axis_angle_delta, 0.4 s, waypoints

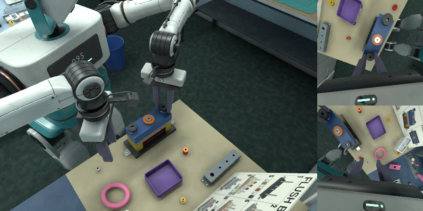R 379 -147 183, 0 0 -100, 51 -86 0, 50. L 401 96 129, 0 0 -100, -97 -25 0, 30. Base. Camera 677 -333 745, -37 53 -77, 84 55 -2

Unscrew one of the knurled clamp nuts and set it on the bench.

right position: 0.0 0.0 0.0
left position: 0.0 -0.1 0.0; rotation: 0.00 0.00 1.00 55.1; gripper: 2.1
base: 0.0 0.0 0.0
